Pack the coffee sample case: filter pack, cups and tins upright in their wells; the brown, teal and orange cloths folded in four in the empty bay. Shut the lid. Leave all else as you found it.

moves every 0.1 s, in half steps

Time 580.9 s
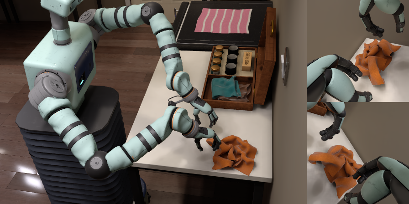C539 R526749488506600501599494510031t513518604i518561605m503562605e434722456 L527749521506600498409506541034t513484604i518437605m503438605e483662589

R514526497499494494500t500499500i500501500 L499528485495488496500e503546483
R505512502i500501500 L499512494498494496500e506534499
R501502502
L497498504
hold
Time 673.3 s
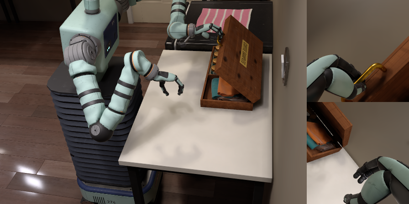C539 R498724544517598499598482492035t512516604i518563605m503563605e427736512 L555717627579558480444582514000t513465602i517455604m504455603e511677707

L464524509e499540507
L468524507t500491497e497548511
L470524507499500498500i500506498
L474522507
L479514504t501490496
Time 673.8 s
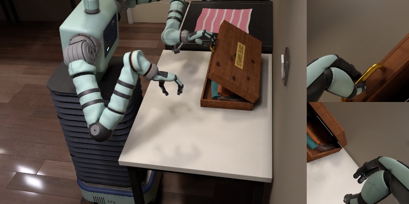C539 R498724544518598499598482492035t512516604i518563605m503563605e427736512 L547725629580557480445582514000t513466603i517455604m504455603e510688709

L486506503
Le497510504
hold
hold
L492498502
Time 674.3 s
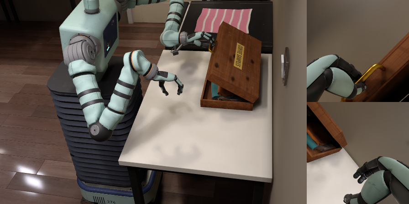C539 R498724544518598499598482492035t512516604i518563605m503563605e427736513 L546726630580557480445582514000t513466603i517455604m504455603e510691709

L487506502
L484512504
L480518506501502497500
L478524505i500507497e492540506
L476528506499500498500e491544505
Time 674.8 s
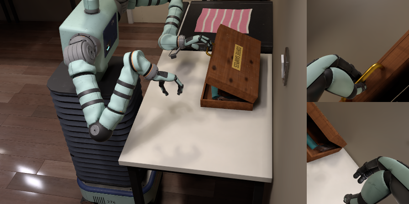C539 R498724544518598499598482492035t512516604i518563605m503563605e427736512 L543732630580556479446583514000t513465603i517455604m504455603e509697710

L476530506
L478530505
L478532505i500506498
L479532504m500502499e486540503
L482532505
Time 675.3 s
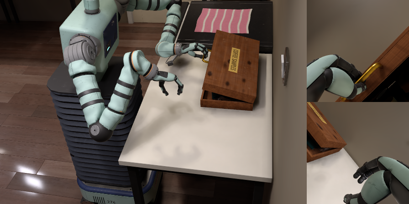C539 R498724544518598499598482492035t512516604i518563605m503563605e427736512 L539742631580556479446583514000t513465603i518456604m504455603e506707711

L484530504499500498500
L486528503
L486524503
L487520502
L489518501
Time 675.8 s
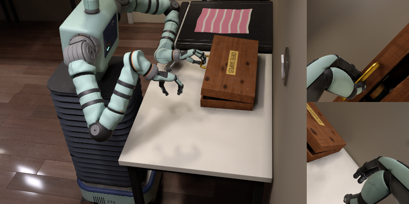C539 R498724544518598499598482492035t512516604i518563605m503563605e427736512 L537750632581555479447584513000t513465603i518456604m504455603e503714710

L489516501e492518502
L490514503e490520503
L492510502e494514501
L492508502
L492506502
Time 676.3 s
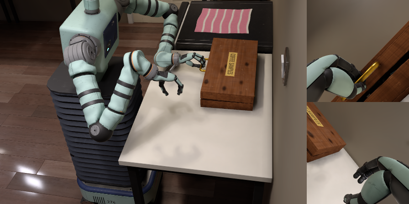C539 R498724544518598499598482492035t512516604i518563605m503563605e427736512 L536755632581555479447583513000t513465603i518455604m504455603e501718711

L492504502499502498500
L494502501t501491497i499507497
L494502501
L492502502
L494500501
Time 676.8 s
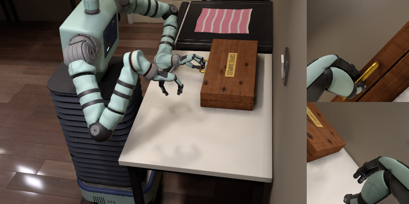C539 R498724544518598499598482492035t512516604i518563605m503563605e427736512 L536757632581554479447584513000t513464603i518455604m504455603e501719710

L494500501
hold
L494498501t501491496i499508496m500503499
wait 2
L496494502
hold
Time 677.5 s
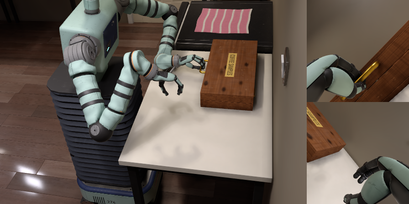C539 R498724544518598499598482492035t512516604i518563605m503563605e427736512 L536757632581554479447584513000t513464603i518456604m504456603e501720710

hold
hold
L496498502t501492497i499507497m500501499
L494498501t501496499i499503499m500501500
L492498502t500501500i500499500m500499500
Lt500501500m500499500
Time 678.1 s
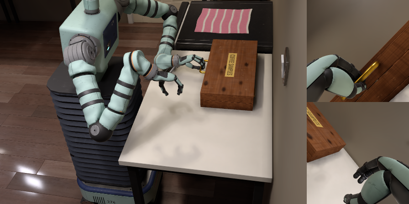C539 R498724544518598499598482492035t512516604i518563605m503563605e427736512 L536757632581554479447584513000t513465603i518454604m504455604e501720710

L492496502t500499500i500502500m500501500
Lt500500499i500501499m500501499
L494496501m500501499
L489494501t500507500i500495499m500494499
L486490503t500507501i500496500m500495500
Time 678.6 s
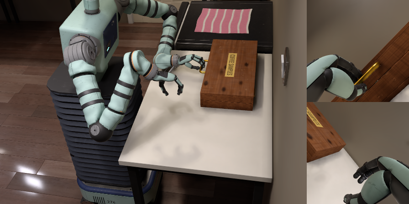C539 R498724544518598499598482492035t512516604i518563605m503563605e427736512 L535757633581554479447584513007t513469603i518449604m504449604e500720711

L480488506t500511501i500492500m500492499
L479486506t500505501i499495500m500495500
L476482506t500508501i499490500m500491500
L474482507t500504501i499497501m500497501
L479482506t500506501i500497501m500496501
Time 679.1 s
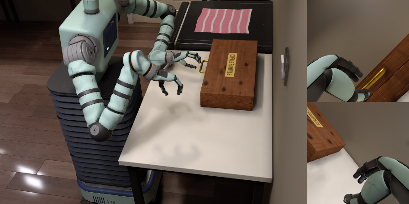C539 R498724544518598499598482492035t512516604i518563605m503563605e427736512 L528753634581555479447584513027t513479604i517440605m504440605e499721713

L484484504501500502500t500503500i500501500m500500501e502494504
L482476505502500504500t500505500i500497500m500496500e505488504
L481466507502500504500t500501500i500501500m500501500e503486510
L483460506503500505500t500505500i500495500m500495500
L489460505501500506500t500501500i500499500m500499500
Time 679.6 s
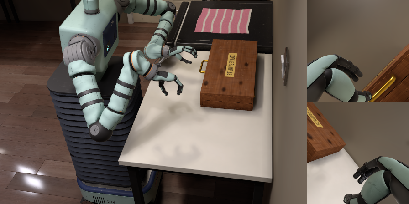C539 R498724544518598499598482492035t512516604i518563605m503563605e427736512 L524745636578559480443581515034t513484605i518437605m503437605e499718716

L493456504501502506500t500506500i500494500m500494500
L495450503501502506500t500501500i500499500m500499500
L495450503501500506500t500506500i500494500m500495500e510470506
L496452502501500506500t500501500i500499500m500499500e509472504
L488464486499504507500t500506500i500494500m500494500e472544516
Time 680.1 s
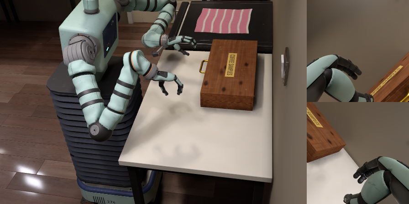C539 R498724544518598499598482492035t512516604i518563605m503563605e427736512 L523733635574564479438577517043t512489605i518433605m503433605e500711719

L491472491e405632529
L503478514501498497500e399618527
L506488520e449548515
Le487510505
hold
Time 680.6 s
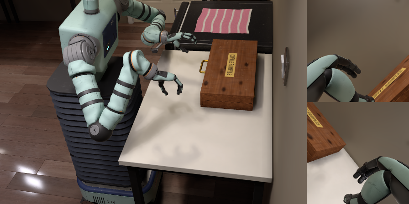C539 R498723544518598499598482492035t512516604i518563605m503563605e428736512 L523730637574565479438576517052t512493605i518428605m503428605e485731723

hold
hold
L497498499
hold
L497498499
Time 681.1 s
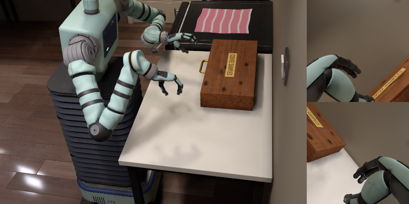C539 R498724544518598499598482492035t512516604i518563605m503563605e428736512 L523730636574564479438577517052t512493605i518428605m503428605e485732723

hold
hold
hold
hold
hold
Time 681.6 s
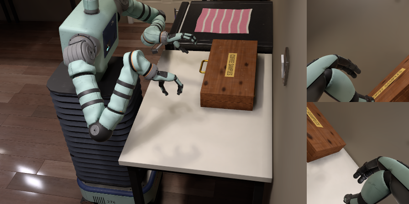C539 R498724544518598499598482492035t512516604i518563605m503563605e428736512 L523730636574564479438577517052t512493605i518428605m503428605e485732723

hold
hold
hold
hold
hold
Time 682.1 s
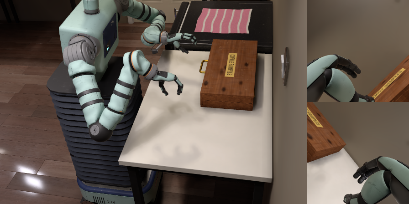C539 R498724544518598499598482492035t512516604i518563605m503563605e428736512 L523730636574564479438577517052t512493605i518428605m503428605e485732723

done
